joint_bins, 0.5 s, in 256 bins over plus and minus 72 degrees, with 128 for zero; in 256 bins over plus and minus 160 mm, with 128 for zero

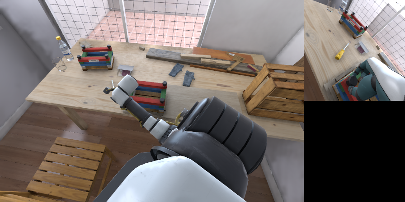R joints 8 13 98 -7 -75 34, 478 -355 157, 0 0 -100, 85 -53 0, 11, tips 12 29 124, 17 66 125, 7 44 67, -10 40 59, -21 40 54. Torso joints 450. Base. Head -51 54. Camera 38 -61 793, 37 -45 -81, -77 -64 0

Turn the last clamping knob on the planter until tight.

144 114 104 90 103 187 0 129 129 128 128 128 128 128 129 125 127 129 127 128 129 127 128 128 128 128 128 128
